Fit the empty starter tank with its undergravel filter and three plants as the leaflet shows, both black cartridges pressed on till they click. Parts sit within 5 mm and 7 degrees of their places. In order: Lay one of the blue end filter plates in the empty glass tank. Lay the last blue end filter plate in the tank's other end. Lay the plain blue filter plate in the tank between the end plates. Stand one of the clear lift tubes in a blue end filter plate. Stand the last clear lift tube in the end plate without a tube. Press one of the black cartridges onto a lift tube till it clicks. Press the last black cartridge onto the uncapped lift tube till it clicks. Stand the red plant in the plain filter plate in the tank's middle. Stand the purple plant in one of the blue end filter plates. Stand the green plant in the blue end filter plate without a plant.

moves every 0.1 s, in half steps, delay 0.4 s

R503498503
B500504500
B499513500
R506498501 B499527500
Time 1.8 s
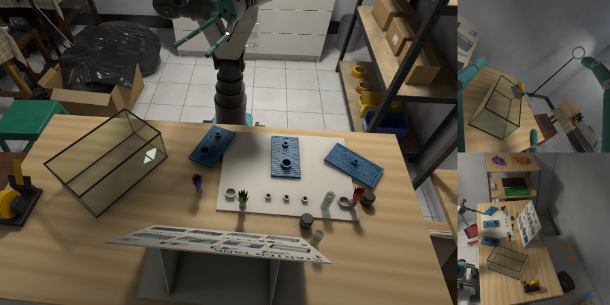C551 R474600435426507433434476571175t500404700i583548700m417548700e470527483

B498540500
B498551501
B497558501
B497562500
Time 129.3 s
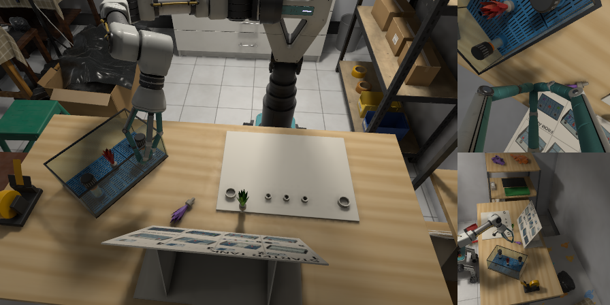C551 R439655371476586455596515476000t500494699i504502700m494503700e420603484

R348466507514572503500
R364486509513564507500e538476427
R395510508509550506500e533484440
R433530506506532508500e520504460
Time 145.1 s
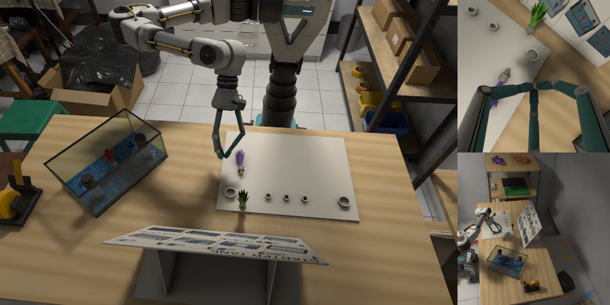C551 R498673387493585448400492502003t500493700i510506699m495503699e426611468

R513502507490524481500t500488499i508505500m489505499
R520506513484544465500t500485500i513507500m486507500
R526508519479562450500
R532510522476574437500
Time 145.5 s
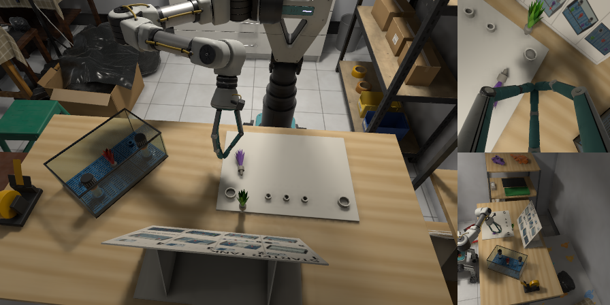C551 R497672387492585448400493504000t500494700i507504700m495504700e426611469

R535512525474578430500
R535512525473580426500
R535512525474578422500e492536527
R536514523476576418500e492536525
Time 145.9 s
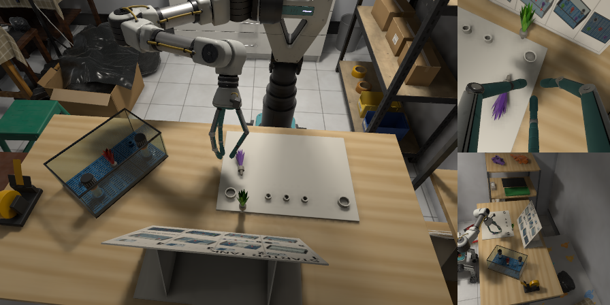C551 R499673388494582443403509523030t500478700i518510700m481511700e425614470

R536512523479572417500
R530512520484558430500
R521506513487540450500
R514504510491526469500
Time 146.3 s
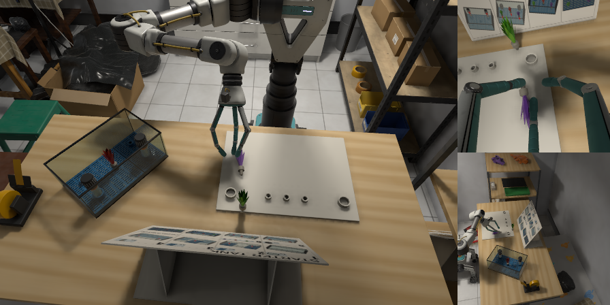C551 R505675391499574433433549556033t500477700i520511700m480511700e424620473

R511500507495518478500
R513500505496514483500e499474496
R510500502498512483500e500432490
R506500501e498426493
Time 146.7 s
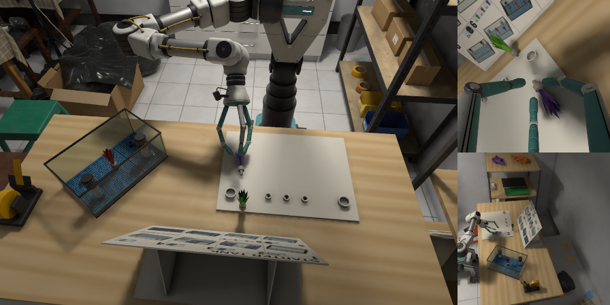C551 R509677394503568426475572565033t500477700i520511700m480511700e423625475

R501500502499506494500e499450498
hold
hold
R502498500500500500500
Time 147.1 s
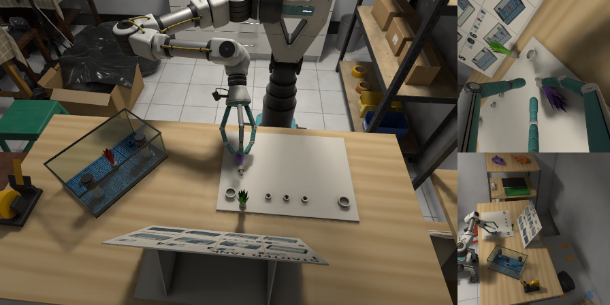C551 R511677394504564424493577564033t500477700i520511700m480511700e424623474

hold
hold
R504510499
R505526495498500501500
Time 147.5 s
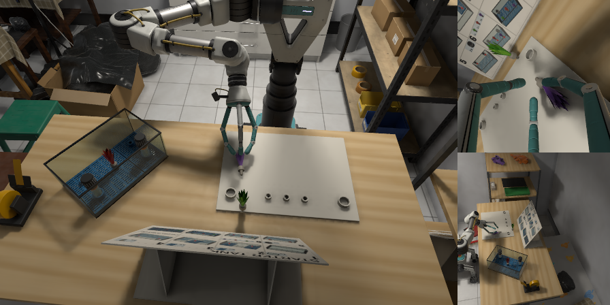C551 R511677394504564423497577564033t500477700i520511700m480511700e424617473

R505544489
R503554486
R503548486498500500500
R503538488
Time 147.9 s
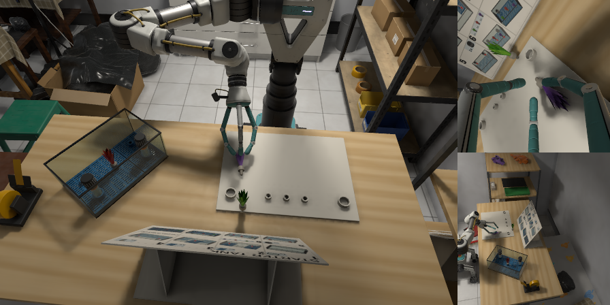C551 R511678394504564423497577564033t500477700i520511700m480511700e424617473

R504524493
hold
hold
hold
